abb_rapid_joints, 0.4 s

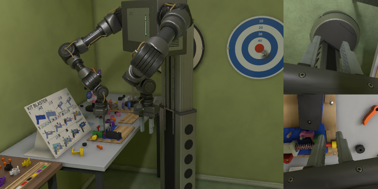R joints 62 15 -126 105 -53 -37 35, 297 -141 84, 0 0 -100, 62 78 0, 20. L joints 67 34 -124 133 -65 -45 29, 249 249 181, 0 0 -100, 42 -91 0, 37. Torso joints 932. Base. Camera 992 1447 716, -50 -83 -25, -85 52 -3
T_ROB_R: MoveAbsJ [61.6,15.0,-125.6,104.5,-53.4,-36.7,34.7], vmax, fine, tool0;
T_ROB_R: g_MoveTo 20.2;
T_ROB_L: MoveAbsJ [67.4,34.3,-124.1,132.5,-65.3,-44.6,29.0], vmax, fine, tool0;
T_ROB_L: g_MoveTo 37.5;
Set_torso [931.8];
Set_base [0.0,0.0,0.0];

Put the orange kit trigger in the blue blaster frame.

T_ROB_R: MoveAbsJ [62.7,11.3,-125.2,100.7,-54.0,-33.1,-3.4], vmax, fine, tool0;
T_ROB_L: MoveAbsJ [67.4,34.2,-124.1,132.5,-65.3,-44.6,29.0], vmax, fine, tool0;
